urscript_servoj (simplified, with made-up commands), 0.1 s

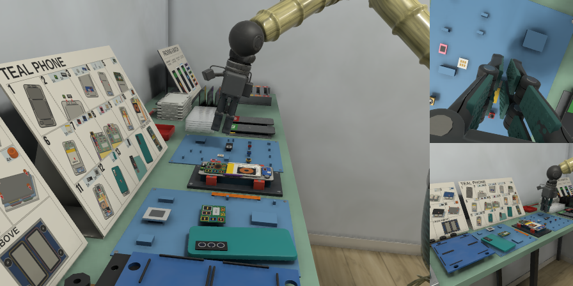R joints 135 20 53 107 -61 -57 48, 701 40 67, 20 8 -98, 36 -93 0, 8. Torso joints 442. Camera 309 859 338, 42 -84 -34, -89 -46 4
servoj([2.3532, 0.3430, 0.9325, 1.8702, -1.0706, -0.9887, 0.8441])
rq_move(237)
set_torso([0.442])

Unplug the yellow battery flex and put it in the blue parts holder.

servoj([2.3418, 0.4001, 0.8991, 1.8725, -1.0982, -0.9909, 0.7954])
rq_move(255)
